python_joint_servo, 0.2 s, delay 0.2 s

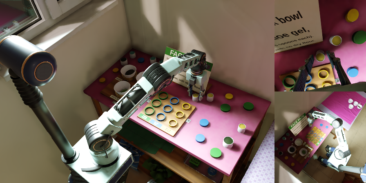R joints 29 53 30 70 -27 63 2, 631 -138 30, 0 -1 -100, 1 -100 1, 54. Torso joints 283. Base. Camera -265 -613 1146, 47 51 -72, 62 -77 -13
arm.servo_j([0.510, 0.922, 0.517, 1.228, -0.464, 1.106, 0.033])
arm.gripper.move(0.054)
torso.move(0.283)
base.move(0.000, 0.000, 0.000)

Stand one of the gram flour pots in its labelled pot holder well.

arm.gripper.move(0.029)
